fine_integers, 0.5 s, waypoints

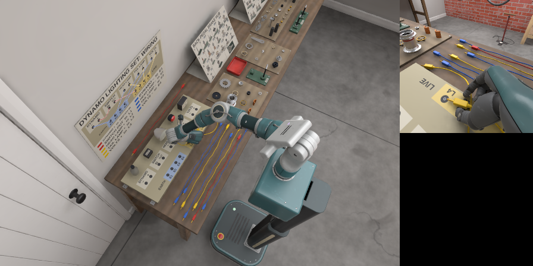R 520 -236 14, 17 -56 -81, -95 -30 1, 12, tips 16 28 124, 15 66 125, 6 44 74, -10 40 66, -22 39 60. Base. Camera 161 444 1482, 21 -41 -89, -87 -49 2
52014,-23619,1444,21579,-15827,6942,1235,1581,2760,12436,1488,6619,12528,641,4371,7411,-978,4010,6586,-2151,3898,5961,0,0,0

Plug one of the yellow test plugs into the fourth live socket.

51983,-23635,1435,21572,-15842,6938,491,1478,3246,12444,1486,6064,12530,633,4394,7407,-983,4069,6571,-2143,3866,5926,-5,-8,0
